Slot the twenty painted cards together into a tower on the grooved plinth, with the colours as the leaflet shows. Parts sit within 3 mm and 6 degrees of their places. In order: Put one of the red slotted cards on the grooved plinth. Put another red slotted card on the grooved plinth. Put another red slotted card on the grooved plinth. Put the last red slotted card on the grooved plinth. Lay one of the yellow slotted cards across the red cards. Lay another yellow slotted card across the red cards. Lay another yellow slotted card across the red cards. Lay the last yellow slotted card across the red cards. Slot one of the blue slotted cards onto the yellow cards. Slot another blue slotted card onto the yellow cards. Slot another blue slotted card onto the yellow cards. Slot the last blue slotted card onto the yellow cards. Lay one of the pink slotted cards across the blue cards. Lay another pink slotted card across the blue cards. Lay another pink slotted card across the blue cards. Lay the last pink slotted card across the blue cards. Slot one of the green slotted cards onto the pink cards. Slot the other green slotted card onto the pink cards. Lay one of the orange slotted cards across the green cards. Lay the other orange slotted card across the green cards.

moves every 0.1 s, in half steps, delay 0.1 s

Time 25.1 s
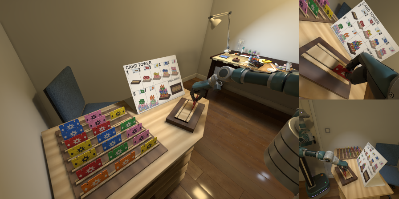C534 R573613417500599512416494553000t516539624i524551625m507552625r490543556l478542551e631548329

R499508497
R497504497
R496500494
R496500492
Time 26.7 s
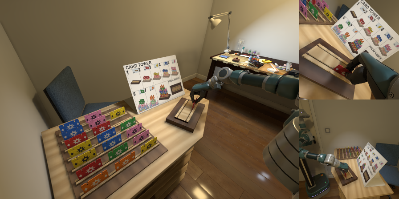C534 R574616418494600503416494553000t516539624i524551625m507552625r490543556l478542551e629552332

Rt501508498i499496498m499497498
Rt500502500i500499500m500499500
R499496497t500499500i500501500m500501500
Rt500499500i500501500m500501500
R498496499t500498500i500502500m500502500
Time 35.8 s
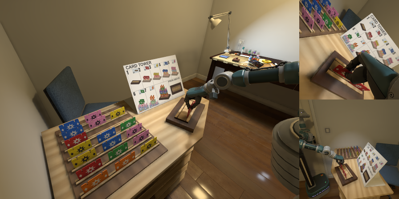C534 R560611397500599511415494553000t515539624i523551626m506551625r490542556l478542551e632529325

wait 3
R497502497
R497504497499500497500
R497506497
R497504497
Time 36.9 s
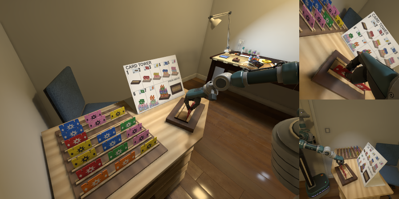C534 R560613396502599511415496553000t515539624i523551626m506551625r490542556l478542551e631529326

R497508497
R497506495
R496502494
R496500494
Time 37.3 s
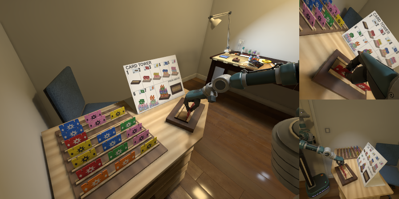C534 R560615396502599511415496553000t515539624i523551626m506551625r490542556l478542551e631529327

R497500497500502500500
R500502500495502503500
R501504503492500506500
R501506503492500506500
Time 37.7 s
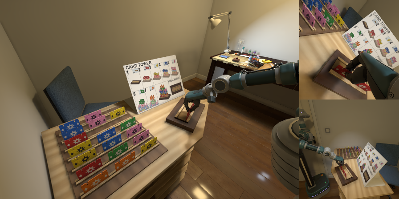C534 R559615396501600509416496553000t515539624i523551626m506551625r490542556l478542551e631529327

R501504503492500504500
R499504502492500504500
R499504502495500503500
hold
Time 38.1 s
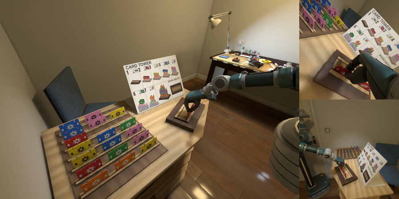C534 R560616397497600503416496554000t515539624i523551626m506551625r490542556l478542551e632535327

hold
R498500499500500500500
hold
hold
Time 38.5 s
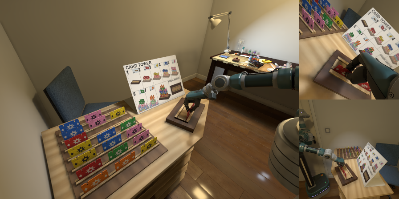C534 R560617397496600502416496554000t515539624i523551626m506551625r490542556l478542551e632536328

hold
Rt501506498i499497499m500497499
R499498497t499500500i500499500m500499500
Rt500499500i500501500m500501500
R499496497t500498500i500502500m500502500
Rt500498500i500503500m500503500
R498494499t500498500i500503500m500503500
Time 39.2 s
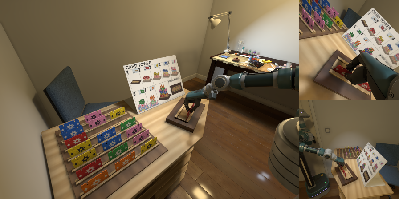C534 R560616397496600502416496553002t515537624i523553626m506553625r490542556l478542551e632536327

R498488499t500493500i500510500m500509500r500500503l501498502
R499476497t500495500r500499504l500499503
R496466494i500507500r500498507l501498506
R489466490i500502500
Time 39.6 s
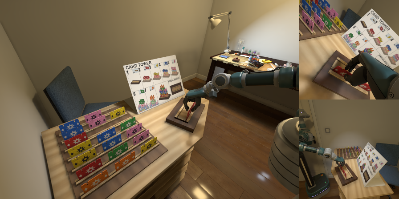C534 R560614397496600502416496554014t514532624i523561626m506561625r490542558l478540553e632535327

R473472480500502500500r500500504l500500502
R457480471500504500500r500500502l500500502
R440486457500506500500r500500502
R425494446501506498500l501499502
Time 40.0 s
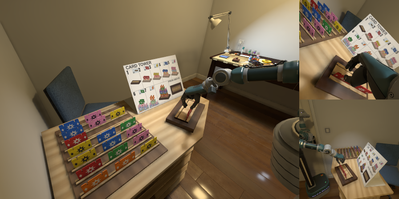C534 R553607392496600502417496555017t515531624i523563626m506563625r490541564l478540558e630526327

R417500439499506497500r500500502
R411502437498506499500l500500501
R409504436497508501500
R412504435500508500500
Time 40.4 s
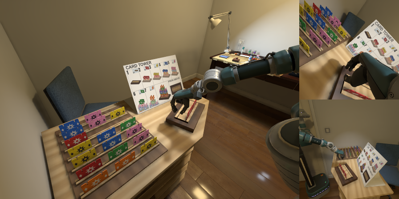C534 R538607381498600502419497558017t514530624i523563626m506563625r490540566l479539559e623519333

R411502437500508500500
R411502437500508500500
R411504437500508500500
R414504436500508500500
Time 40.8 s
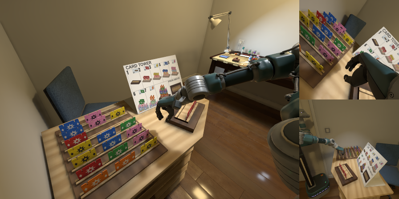C534 R518608367498600501423498563017t514530624i523563626m506563625r490540566l479539560e615530343

R414502436500508500500
R413504438501508498500
R411504437501506498500
R412504435500506500500
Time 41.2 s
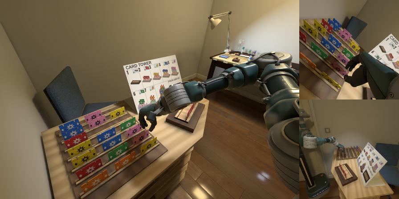C534 R499609354499600501427498568017t514530624i523563626m506563625r490540566l479539560e598543355

R414502436500508500500
R414502436501508498500
R414502436500506500500
R414504436500506500500
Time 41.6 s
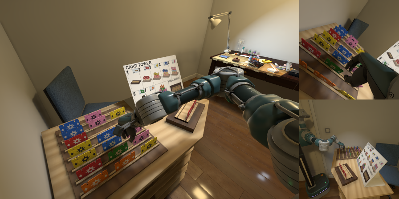C534 R480610340499600501431499572017t514530624i523563626m506563625r490540566l479539560e571559361

R416504436500508500500
R417504439500508500500
R426504444500506500500
R436504451500504500500
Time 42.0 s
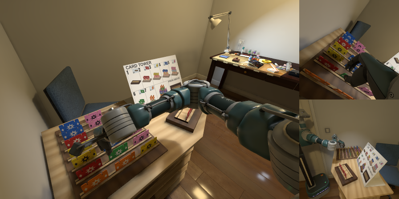C534 R461611327500600500435500576017t514530624i523563626m506563625r490540566l479539560e544569357

R454506462500504500500
R469508473
R482506485502502501500
R494504494
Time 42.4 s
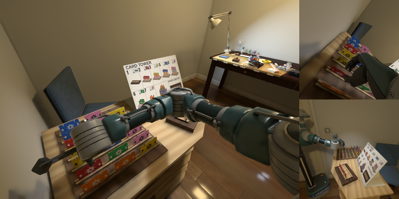C534 R450612318500600500437501578017t514530624i523563626m506563625r490540566l479539560e530573351

R499502496
hold
hold
R501500498
hold
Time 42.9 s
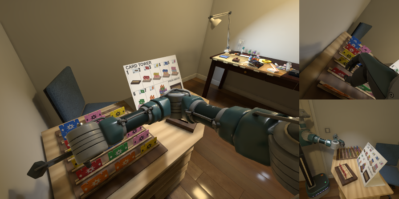C534 R448613318500600500437500578017t514530624i523563626m506563625r490540566l479539560e529574350

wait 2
R503506499
R503518499
R503526499t501505500i500494500m500495500
R503530499499500502500
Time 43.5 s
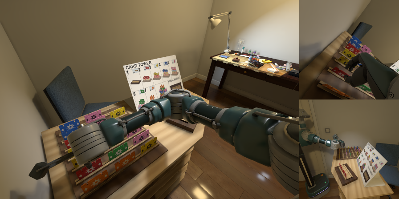C534 R449615318500600500437500578017t514530624i523563626m506563625r490540566l479539560e530575350

R501528496i500493500m500495500
R501520496500500500500t500504500i500493499m500495500
R501512496t500504500i500493499m500495500
R501506498t500504500m500494500
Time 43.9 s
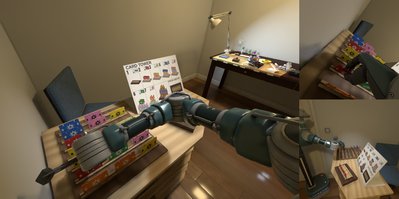C534 R449621318500600500437500578004t515536624i524554626m506556626r490540566l479539560e531578349

Rt500504500i500499500
Rt500504499i499498499m500499499r500500499
Rt501509496i499496498m500497497r500500497l500500498
Rt501512495i498494497m499495496l501500497
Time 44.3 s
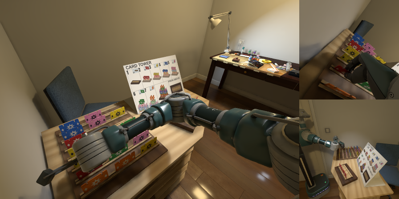C534 R449622318500600500437500578000t515538625i524552625m506553626r490540566l479539560e531578349

Rr500500497
Rt501512496r500500497l501501497
Ri499494498m500495498
R501492496r500500497l500500498
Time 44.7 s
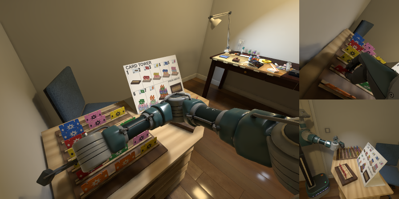C534 R449622318500600500437500578000t515539624i523552625m506552624r491540562l479539556e531578349

R501478498r499500497l500500498
R501458498
R503442499r500501497l500501498
R507436504
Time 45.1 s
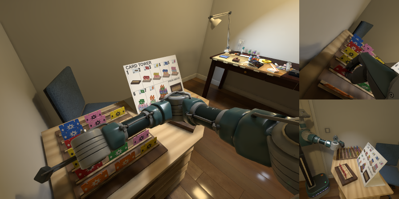C534 R449618318500600500437500578000t515539624i524552625m507552625r490540559l479540554e530576350

R515440511
R528448524503498499500r499501499l500501499
R542460537503496499500
R557474550501494498500
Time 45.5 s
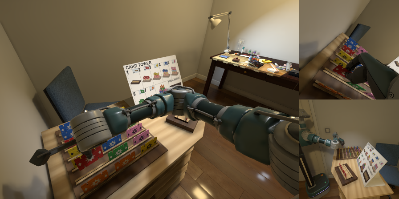C534 R453604322500600501436500577000t515539624i524552625m507552625r490542557l478541552e536570354

R568484561500494500500r500501499l500500499
R575492567502494501500
R577500568503494499500
R577502567503494499500
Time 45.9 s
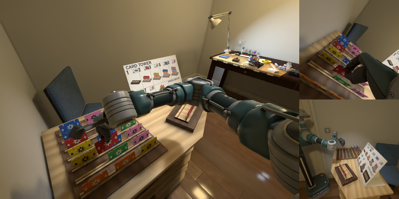C534 R468601337500600502433499574000t515539624i524551625m507552625r490543556l478541551e559564361

R579502568503494499500
R579502568503494499500
R577502567503492499500
R576502569503492499500
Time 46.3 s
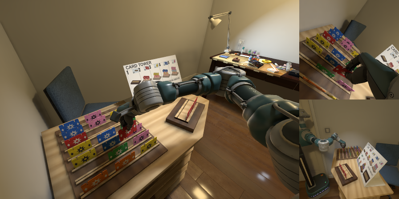C534 R485602352501600504429498571000t515539624i524551625m507552625r490543556l478541551e584552360

R578502570503494499500
R578504570500494500500
R577504568500494500500
R576502569503494499500
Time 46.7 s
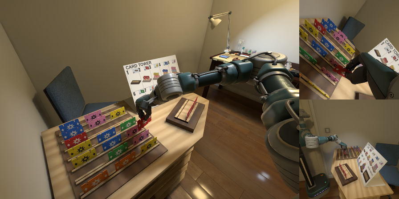C534 R502603368501600505425498567000t515539624i524551625m507552625r490543556l478541551e603536352

R578502570503494499500
R578502570502494501500
R578502570502494501500
R576502569503494499500
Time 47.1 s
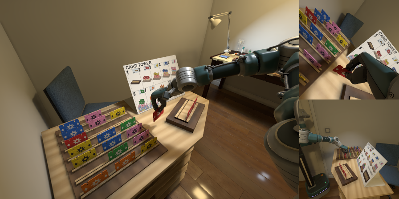C534 R517603382501600506423497563000t515539624i524552625m507552625r490543556l478541551e611527345

R576502569503494499500
R576504569503494499500
R578502570504494499500
R576502569504492499500
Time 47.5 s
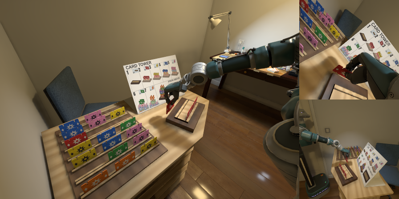C534 R534604398502600508420497560000t515539624i524551625m507552625r490543556l478541551e615520340

R576502569503492499500
R573506566503492499500
R566510562503494499500
R556512552503494499500
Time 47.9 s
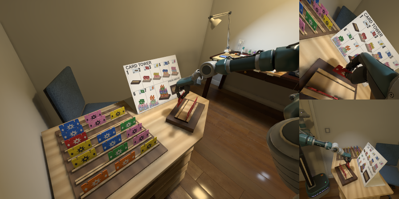C534 R551605414501599510417495555000t515539624i524551625m507552625r490543556l478541551e620527338

R545516542
R531520527503496499500
R515520513
R505514504
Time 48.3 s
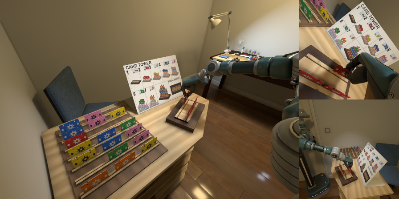C534 R561609424501599511415495552000t515539624i524552625m507552625r490543556l478541551e621535340

R501506498500500500500
R499500496
hold
hold
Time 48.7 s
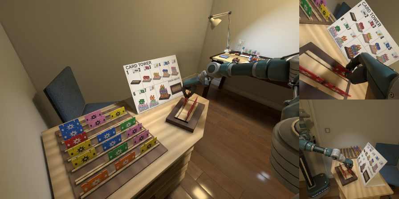C534 R562611425501599512415495552000t515539624i524552625m507552625r490543556l478541551e621537340

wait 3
R499500497500502500500
R499500496497504501500
R500502494497504503500
R501504496
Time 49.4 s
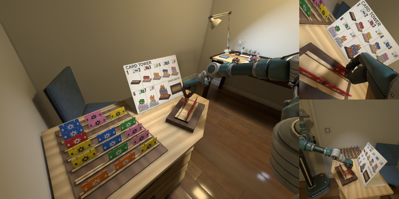C534 R562611424501599510416495554000t515539624i524552625m507552625r490543556l478541551e621536340

R499504497
R499506497
R499510497
R499510497
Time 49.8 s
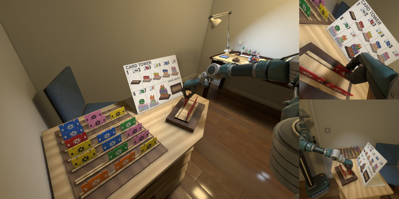C534 R562613424500599510416495554000t515539624i524552625m507552625r490543556l478541551e621537340

R497506497
R497504495
R498502493
R498500493
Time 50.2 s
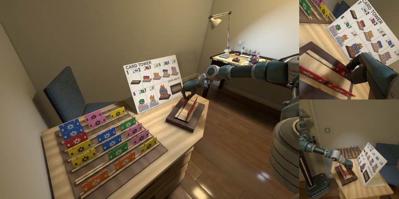C534 R562615424500599510416494554000t515539624i524552625m507552625r490543556l478541551e620537340

R497500495497500501500
R500502500495500503500
R501504503492500504500
R503504503490500505500
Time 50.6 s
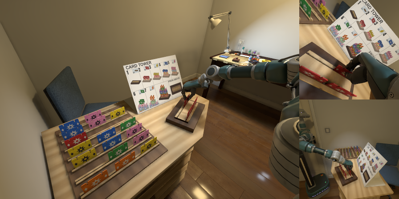C534 R562615424499600507416495554000t515539624i524552625m507552625r490543556l478541551e620538341

R501502503492500506500
R501504503494500504500
R501502503495500503500
hold
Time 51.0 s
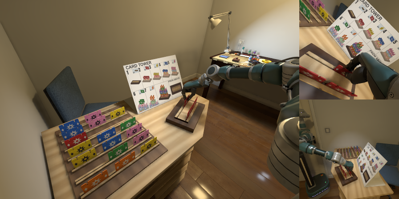C534 R563616425495600502416495554000t515539624i524551625m507552625r490543556l478541551e619541342

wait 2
Rt501506498i499497499m500497499
Rt500501500i500499500m500499500
R501498498t500499500i500501500m500501500
R499496497t500498500i500502500m500502500
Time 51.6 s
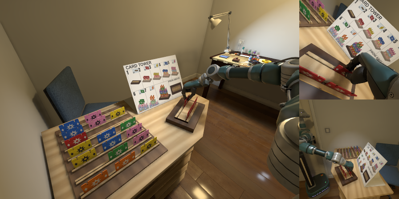C534 R563616425495600501416495554000t515538624i524552625m507552625r490543556l478541551e618542342

R499496497t500498500i500503500m500503500
R499494497t500498500i500503500m500503500
R499486497t500494500i500508500m500508500r500500503l500499503
R499474497t500495500i500508500r500499504
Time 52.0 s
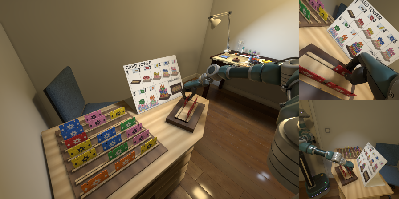C534 R563616425495600501416495555004t515536624i524555625m507555625r490543556l478541551e619541342

R495466496r500498507l501498506
R488466492
R472470482500502500500r500500504l500500503
R456478475500504500500r500500502l500500502
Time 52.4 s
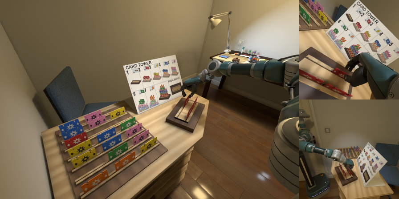C534 R562609424495600501416495555016t515531624i524562625m507562625r490541562l478539556e620539341

R438486465501504498500r500500502
R421494457501506498500
R411498452500506500500l501500501
R408500448500506500500r500500501l501500501
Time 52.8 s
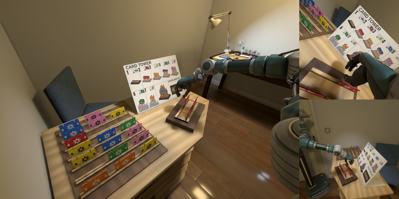C534 R549606418496600501418496558016t515531624i524563625m507562625r490541565l478539558e618534342

R406502448500506500500
R404504447498506499500
R404504447498506499500
R404502447500506500500
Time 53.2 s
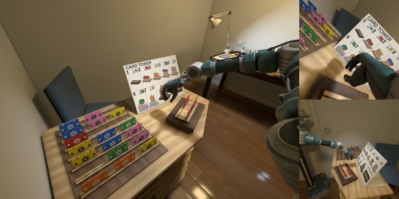C534 R528607407496600501421497561016t515531624i524563625m507562625r490541566l479539559e611529346

R406502448500506500500
R406502448500506500500
R406502448501506498500
R406502448501506498500
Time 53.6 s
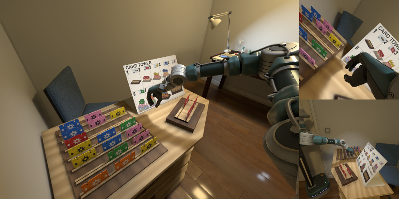C534 R505608395497600500424498565016t515531624i524563625m507562625r490541566l479539559e599539354

R406502448500506500500
R406502448502506501500
R408502448502506501500
R408502448500506500500
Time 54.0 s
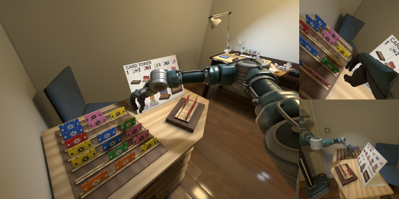C534 R487609385498600501427498568016t515531624i524563625m507562625r490541566l479539559e588550359

R408500448501506498500
R408502448501506498500
R406502448500506500500
R406502448502506501500
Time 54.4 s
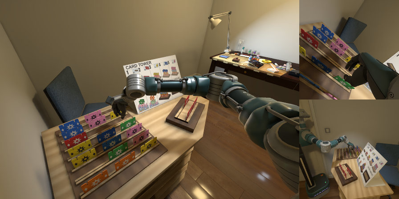C534 R466610374499600500430499571016t515531624i524563625m507562625r490541566l479539559e568564361

R408502448502506501500
R408502448500506500500
R409502449500506500500
R411502450503506499500
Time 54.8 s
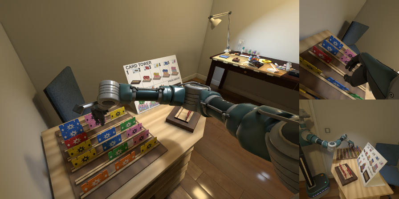C534 R445610363499600500433500575016t515531624i524563625m507562625r490541566l479539559e545573356

R418502454503506499500
R431502460
R449504470499504502500
R467506479
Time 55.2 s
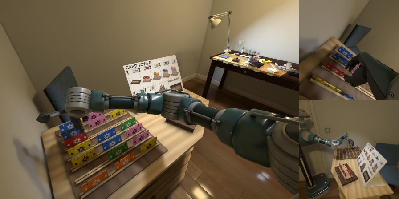C534 R427611354501600500436500577016t515531624i524563625m507562625r490541566l479539559e525575348

R482508485
R494504494502500501500
R501502498
hold
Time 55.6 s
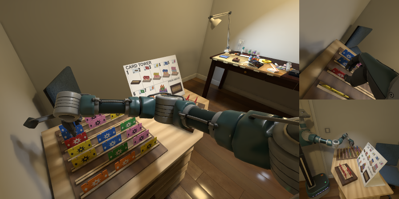C534 R422613351500600500437500578016t515531624i524563625m507562625r490541566l479539559e520576344

hold
hold
R501506496
R504518495
R504528495t500504500i500495500m500495500
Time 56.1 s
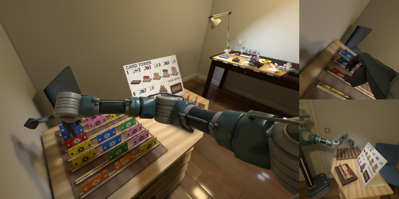C534 R422614351500600500437500578016t515531624i524563625m507562625r490541566l479539559e521577344

R503532497
R501528496t500504500i500495500m500495500
R501520496t500504500i500495500m499495500
R503510499t500504500i500495500m500495500
